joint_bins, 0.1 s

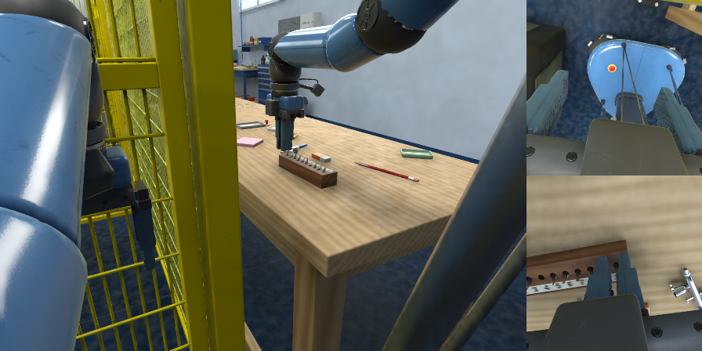R joints 5 44 46 0 -90 -95, 674 -267 61, 0 0 -100, 100 0 0, 10. L joints -9 -11 125 0 -114 8, 348 176 65, 0 0 -100, 0 -100 0, 94. Torso joints 743. Camera 19 154 273, 82 -45 -35, -48 -87 -1

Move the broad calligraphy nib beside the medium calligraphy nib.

128 128 126 128 130 128 28 128 128 128 128 128 128 255 128
